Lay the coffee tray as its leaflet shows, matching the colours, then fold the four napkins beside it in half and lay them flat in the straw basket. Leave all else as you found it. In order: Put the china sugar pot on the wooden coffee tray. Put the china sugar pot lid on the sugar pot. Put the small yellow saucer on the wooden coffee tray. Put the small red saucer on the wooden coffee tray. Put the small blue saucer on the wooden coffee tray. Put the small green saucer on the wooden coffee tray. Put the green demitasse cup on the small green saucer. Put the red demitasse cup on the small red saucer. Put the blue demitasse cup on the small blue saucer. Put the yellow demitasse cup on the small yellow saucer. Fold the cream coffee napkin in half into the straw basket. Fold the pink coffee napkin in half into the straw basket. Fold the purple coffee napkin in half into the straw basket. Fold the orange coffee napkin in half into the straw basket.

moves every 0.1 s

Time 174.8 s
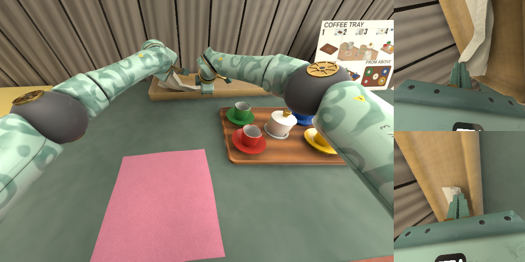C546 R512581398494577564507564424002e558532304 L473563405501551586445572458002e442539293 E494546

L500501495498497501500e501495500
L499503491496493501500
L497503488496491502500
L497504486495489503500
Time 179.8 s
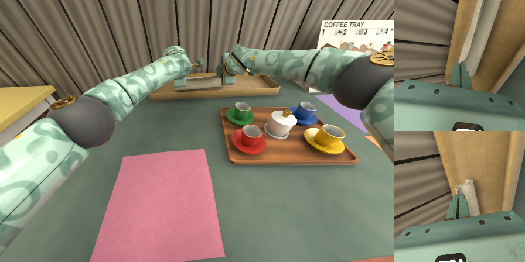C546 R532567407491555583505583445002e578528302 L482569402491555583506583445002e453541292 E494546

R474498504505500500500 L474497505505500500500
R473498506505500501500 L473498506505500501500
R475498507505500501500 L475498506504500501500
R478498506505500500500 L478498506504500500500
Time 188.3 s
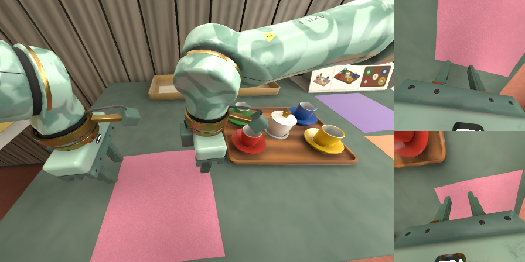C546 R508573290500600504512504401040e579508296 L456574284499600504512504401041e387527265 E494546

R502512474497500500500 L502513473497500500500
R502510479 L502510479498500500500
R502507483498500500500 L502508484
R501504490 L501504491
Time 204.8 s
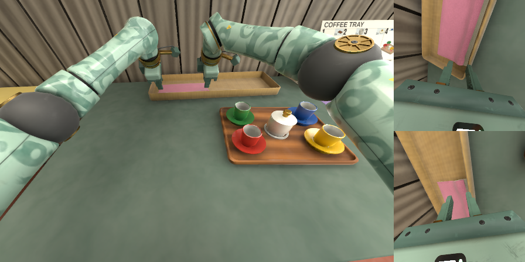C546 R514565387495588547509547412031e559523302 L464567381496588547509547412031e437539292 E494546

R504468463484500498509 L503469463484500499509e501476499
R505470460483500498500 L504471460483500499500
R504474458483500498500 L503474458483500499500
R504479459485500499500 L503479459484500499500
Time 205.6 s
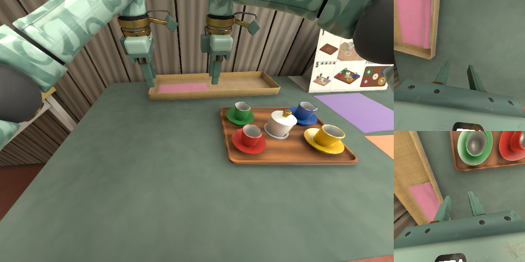C546 R518549355498600509510509401040e566506297 L467550350499600509510509401040e432526290 E494546

R502495480493500499500 L501495480493500499500
R501497489496500499500 L501497488
L501499495498500500500
hold
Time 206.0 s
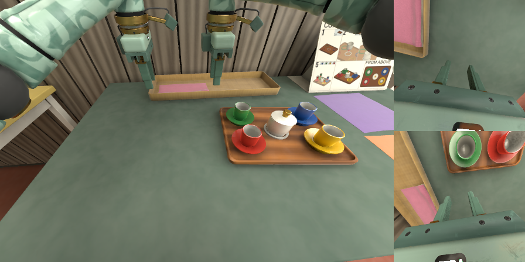C546 R518548351499600504510504401040e567504296 L468550346500600504510504401040e429523289 E494546

R500500499
hold
B500497500
B500491500
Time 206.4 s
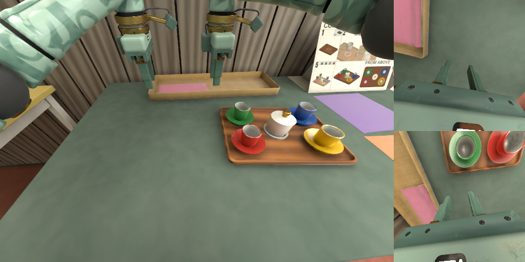C546 R518548351500600504510504401040e567504296 L468550346500600504510504401040e430523289 E494546

B500485500
B500478500
B499472500
B499466500
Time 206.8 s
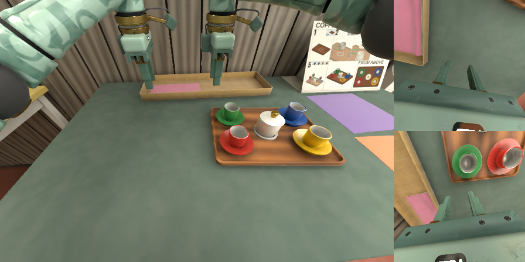C546 R518548351500600504510504401040e565504296 L468550346500600504510504401040e428523289 E494546

B499460500
L501499500 B499456500
B499451500
B499445501
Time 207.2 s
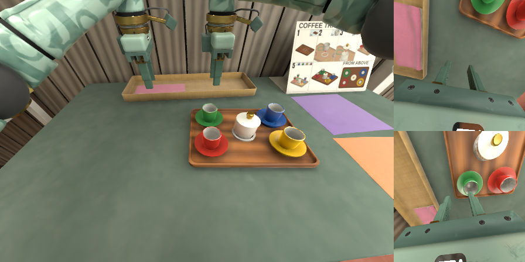C546 R518548351500600504510504401040e564504296 L468550346500600504510504401040e427523289 E494546

B499441500
R501499499 B499438500
B499436500
B499433500
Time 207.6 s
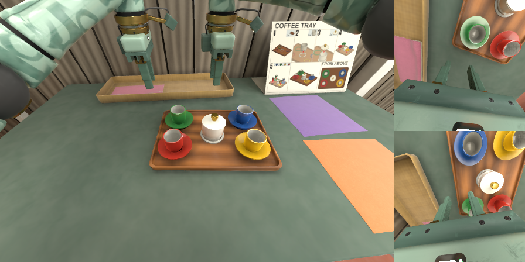C546 R518548351500600504510504401040e564504296 L468550346500600504510504401040e426523289 E494546

B499430501
B499429500
B498429500
B498429500
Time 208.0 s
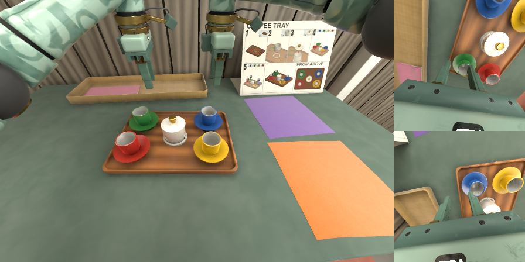C546 R518548351499600504510504401040e563504296 L468550346500600504510504401040e426523289 E494546

B499428500
B499430500
B499431501
B499434501
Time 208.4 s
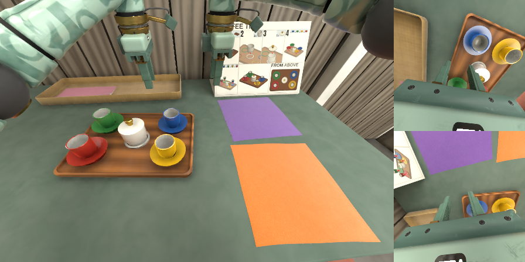C546 R518548351499600504510504401040e563504296 L468550346500600504510504401040e426523289 E494546

B499437500
B499440500
B499443500
B499448500
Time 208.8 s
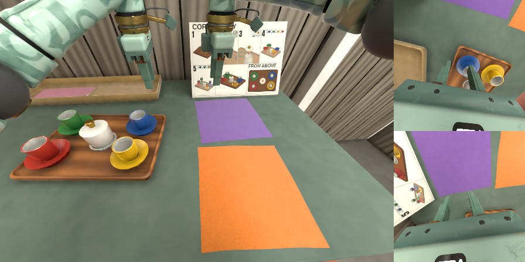C546 R518548351499600504510504401040e564504296 L468550346500600504510504401040e427523289 E494546

B499453500
B499458500
B499463500
B499469500
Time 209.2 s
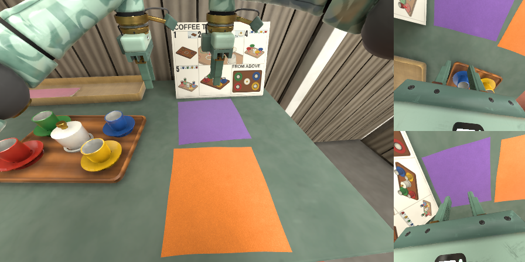C546 R518548351499600504510504401040e565504296 L467550346500600504510504401040e428523289 E494546

B500475500
B500481500
B500488500
B500494500
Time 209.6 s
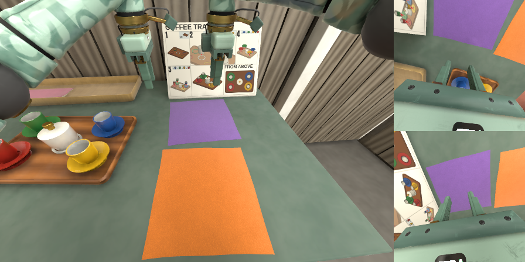C546 R518548351499600504510504401040e566504296 L467550346500600504510504401040e429523289 E494546

hold
hold
hold
hold
R507508500 L507508499
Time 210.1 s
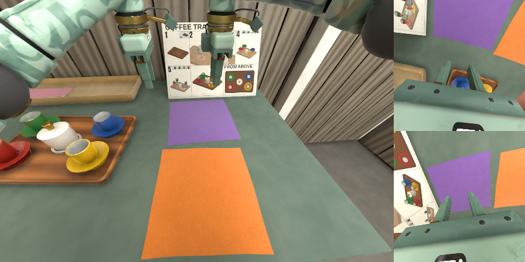C546 R518548351499600504510504401040e567504296 L468550346500600504510504401040e430523289 E494546

R514518500499500500500 L514518500499500500500e506506502
R521527501498499500500 L521526501
R525531502498499500500 L523530500499499500500
R524532502498499500500 L523533500498499500500
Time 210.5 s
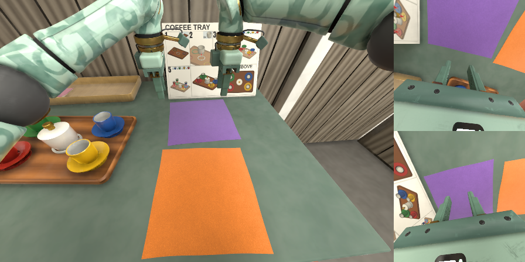C546 R525557352500600502511502401040e576510298 L474559346500600502511502401040e434529291 E494546

R520532501 L520533500
R514530500 L514530500499500499500
R508527499 L508527500
R503522499 L503522500
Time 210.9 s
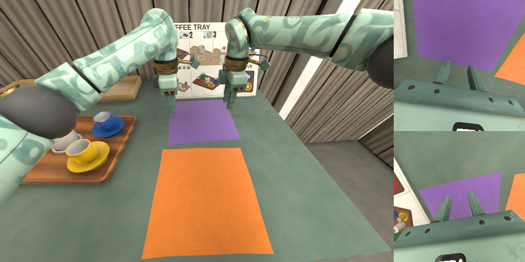C546 R533573353500600501512501401040e582517299 L482575347500600500511500401040e438537292 E494546

R501517499 L500516499
R500509499 L499508499
L500502499
R500499500500500500500
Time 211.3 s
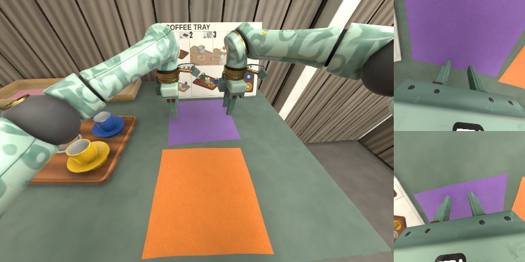C546 R533578353500600501511501401040e583519300 L482580347500600500511500401040e437541292 E494546

hold
R500499499
hold
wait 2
L501500499
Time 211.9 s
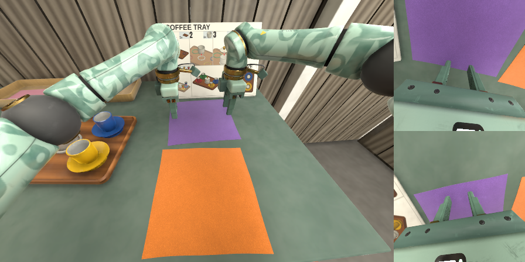C546 R533578353500600501511501401040e583519300 L482580347500600500511500401040e437541292 E494546

hold
hold
hold
R500502499 L500501500
R500505499 L500505500
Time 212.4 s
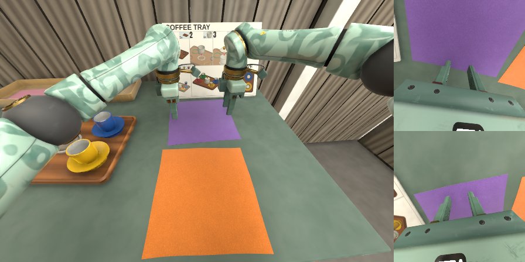C546 R533578353500600501511501401040e583519300 L482580346500600500511500401040e437541292 E494546

R500507500 L499508500
R500508500 L499509500
R499509499 L500508500
R500509499499500500500 L500508500501499500500
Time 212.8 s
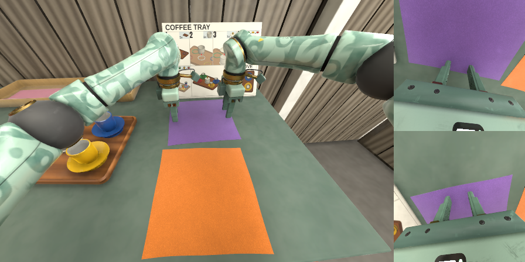C546 R533582353500600500511500401040e583522300 L482584347500600500511500401040e437544292 E494546

R500507499 L500507499
R500506499 L500506499
R500505499 L500505499
R500504499 L500504499
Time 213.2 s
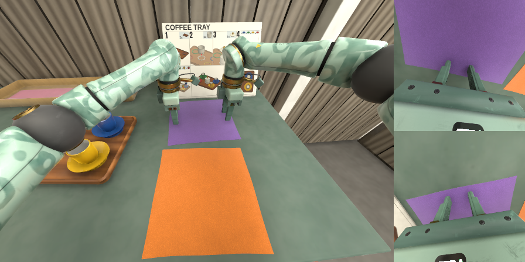C546 R533586353500600500511500401040e583523301 L482588347500600501512501401040e437546292 E494546

hold
hold
R500502499500500500495 L500501500500500501495
hold
